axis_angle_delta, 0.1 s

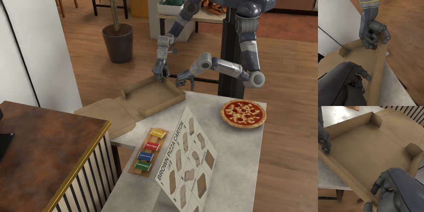R 423 -89 31, -23 17 -96, 97 16 -20, 10, tips 19 29 108, 18 61 107, 6 47 67, -10 43 57, -22 42 51. L 416 83 67, -1 -4 -100, -50 86 -3, 49, tips 15 -3 125, 15 -90 125, 6 -44 74, -10 -40 66, -21 -39 60. Base. Camera 1433 1200 1121, -47 -63 -62, -78 63 -5

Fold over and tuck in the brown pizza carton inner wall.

right position: -0.2 -0.2 2.1; rotation: -0.05 -0.62 0.79 5.7; gripper: 3.3; thumb: -0.4 -1.6 0.5; index: -0.3 2.3 0.9; middle: 0.0 -0.2 0.5; ring: 0.0 -0.2 0.5; little: 0.0 -0.2 0.5
left position: -0.1 0.0 -1.2; rotation: 0.81 0.59 0.01 2.8; gripper: 5.1; thumb: 0.0 0.1 -0.1; index: 0.0 -0.4 0.0; middle: 0.0 0.0 0.0; ring: 0.0 0.0 0.0; little: -0.1 0.0 0.0
base: 0.0 0.0 0.0
